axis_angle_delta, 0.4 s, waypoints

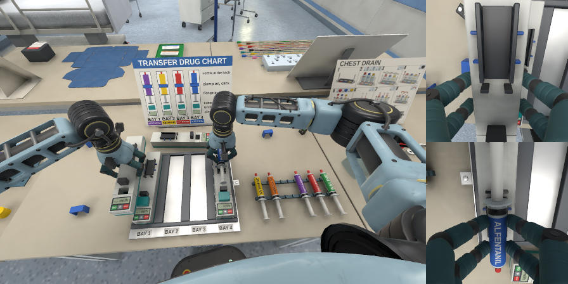R 439 -123 104, -1 0 -100, 18 98 -1, 14, tips 19 -14 130, 19 16 130, -19 16 130, -19 -14 130. L 437 184 140, 3 4 -100, -13 -99 -5, 50, tips 19 33 131, 19 -33 131, -19 -33 131, -19 33 131. Base. Camera 128 -17 611, 59 -14 -79, -24 -97 0

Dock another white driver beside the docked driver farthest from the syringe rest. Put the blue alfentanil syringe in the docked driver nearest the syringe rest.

right position: 0.1 0.0 -0.1; rotation: 0.62 -0.69 -0.38 0.7; gripper: 0.0; thumb: 0.0 2.4 -1.3; index: 0.0 -4.0 -2.7; middle: 0.0 -3.9 -2.7; ring: 0.0 3.6 -2.4
left position: -2.6 -10.7 -1.0; rotation: -0.54 0.18 0.82 1.9; gripper: 3.4; thumb: 0.0 -1.7 -0.4; index: 0.0 2.8 -0.8; middle: 0.0 2.8 -0.8; ring: 0.0 -2.7 -0.8
base: 0.1 0.0 0.0
